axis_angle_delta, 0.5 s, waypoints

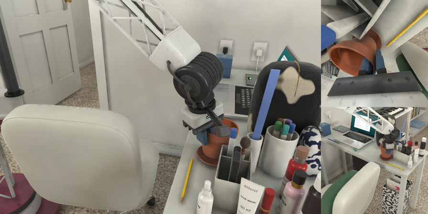R 847 645 88, -1 23 -97, 0 -97 -23, 11. Camera 1277 254 468, -77 44 -45, 49 87 1

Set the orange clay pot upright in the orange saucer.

position: 0.1 0.0 -1.7; rotation: 0.15 -0.97 0.21 0.5; gripper: 0.0
